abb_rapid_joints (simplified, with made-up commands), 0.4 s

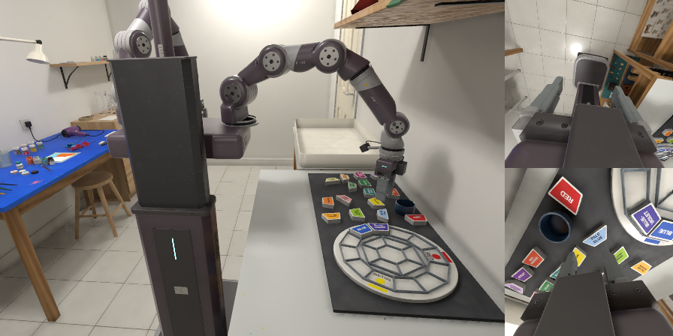R joints 104 54 20 67 -1 39 23, -57 -662 904, -1 1 -100, -81 59 1, 49. L joints -22 15 21 120 0 24 22, 342 71 1023, 0 0 -100, 0 -100 0, 94. Torso joints 792. Base. Camera -909 -353 1342, 92 12 -38, 11 -99 -4
T_ROB_R: MoveAbsJ [103.7,54.2,20.1,66.9,-0.9,39.2,23.2], v10, fine, tool0;
T_ROB_R: g_MoveTo 48.7;
T_ROB_L: MoveAbsJ [-22.4,14.8,20.8,119.9,0.1,24.5,22.3], v10, fine, tool0;
T_ROB_L: g_MoveTo 94.0;
Set_torso [792.3];
Set_base [0.0,0.0,0.0];

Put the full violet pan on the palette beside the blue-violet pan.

T_ROB_R: MoveAbsJ [90.3,59.9,16.4,59.7,-0.4,44.4,71.1], v300, fine, tool0;
T_ROB_L: MoveAbsJ [-22.3,14.8,20.8,119.9,0.2,24.5,22.1], v10, fine, tool0;
Set_base [-0.2,0.1,0.0];
